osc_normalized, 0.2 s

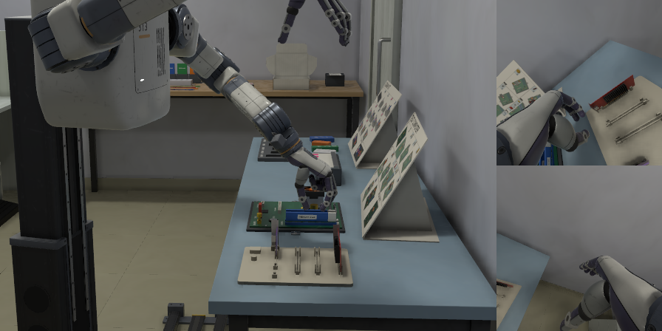R 450 17 1336, 0 0 -100, 100 0 0, 96, tips 15 -12 123, 21 106 124, 4 106 125, -13 107 122, -28 104 102. L 396 323 925, -1 0 -100, -98 -21 0, 24, tips 15 -27 124, 23 -66 125, 6 -66 125, -10 -41 66, -21 -39 60. Base. Camera 749 -1410 1431, -28 93 -23, 96 29 0

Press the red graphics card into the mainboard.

[0.000, 0.000, 0.000, 0.000, 0.000, 0.000, -1.00, 0.000, 0.000, 0.000, 0.000, 0.000, 0.000, 0.000, 0.000, 0.000, 0.000, 0.000, 0.000, 0.000, 0.000, 0.000, 0.181, -0.208, 0.020, 0.000, 0.000, 0.000, 0.50, 0.000, 0.000, 0.000, 0.000, 0.000, 0.000, 0.000, 0.000, 0.000, 0.000, 0.000, 0.000, 0.000, 0.000, 0.000, 0.000, 0.000, 0.000]
